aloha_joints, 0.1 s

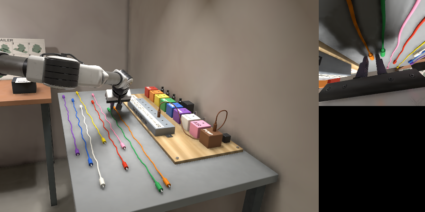R joints 22 90 -104 95 -58 48 124, 672 351 19, -24 60 -77, -93 -37 0, 22. Torso joints 624. Base. Camera 839 -816 443, 4 94 -33, 100 -2 6
[0.389, 1.579, -1.818, 1.653, -1.004, 0.835, 2.164, 0.20, 0.624, 0.000, 0.000, 0.000]

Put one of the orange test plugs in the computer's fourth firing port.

[0.387, 1.574, -1.823, 1.651, -1.008, 0.830, 2.162, 0.20, 0.624, 0.000, 0.000, 0.000]
